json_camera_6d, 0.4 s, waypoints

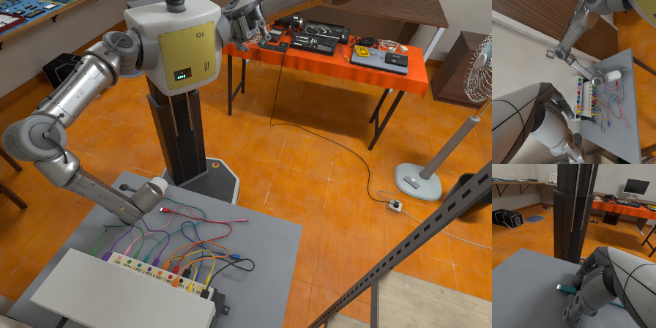R -383 121 1087, -46 49 74, 32 -69 65, 8, tips 17 33 122, 19 68 123, 7 47 80, -11 43 71. L 21 -314 741, 27 87 40, 87 -40 29, 16, tips 16 -28 122, 17 -74 123, 6 -47 80, -11 -43 71. Base. Camera 923, 4 -65 -76
{"right": {"position": [-0.383, 0.121, 1.087], "rotation": [-0.827, -0.540, -0.159, 0.323, -0.686, 0.652], "gripper": 0.008, "thumb": [0.017, 0.033, 0.122], "index": [0.019, 0.068, 0.123], "middle": [0.007, 0.047, 0.080], "ring": [-0.011, 0.043, 0.071]}, "left": {"position": [0.021, -0.314, 0.741], "rotation": [-0.417, -0.270, 0.868, 0.867, -0.405, 0.291], "gripper": 0.016, "thumb": [0.016, -0.028, 0.122], "index": [0.017, -0.074, 0.123], "middle": [0.006, -0.047, 0.080], "ring": [-0.011, -0.043, 0.071]}, "base": [0.000, 0.000, 0.000]}

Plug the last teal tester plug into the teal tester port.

{"right": {"position": [-0.382, 0.123, 1.089], "rotation": [-0.827, -0.540, -0.158, 0.323, -0.685, 0.653], "gripper": 0.000, "thumb": [0.018, 0.040, 0.122], "index": [0.019, 0.063, 0.123], "middle": [0.007, 0.047, 0.081], "ring": [-0.011, 0.043, 0.071]}, "left": {"position": [0.022, -0.314, 0.741], "rotation": [-0.417, -0.270, 0.868, 0.867, -0.405, 0.291], "gripper": 0.011, "thumb": [0.016, -0.033, 0.121], "index": [0.018, -0.069, 0.122], "middle": [0.006, -0.047, 0.079], "ring": [-0.011, -0.043, 0.071]}, "base": [0.000, 0.000, 0.000]}
